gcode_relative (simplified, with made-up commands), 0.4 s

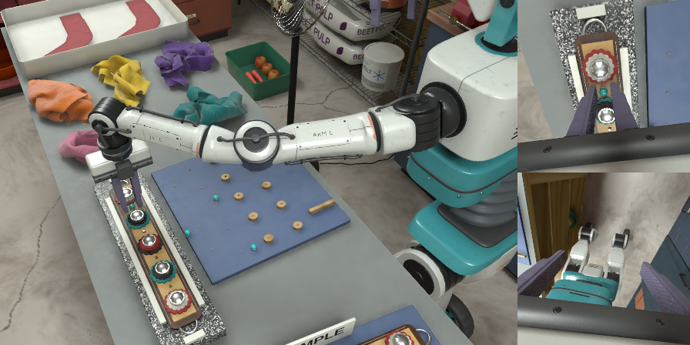R 425 -85 280, -29 12 -95, -2 -99 -12, 128. L 402 729 54, -1 0 -100, -8 -100 0, 23. Base. Camera -399 908 923, 59 -40 -71, -56 -83 0

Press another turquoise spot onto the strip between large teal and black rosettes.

T2 G91 G1 X-1.4 Y-0.3 Z15.1 A0.0 B0.0 C0.0 S25.9
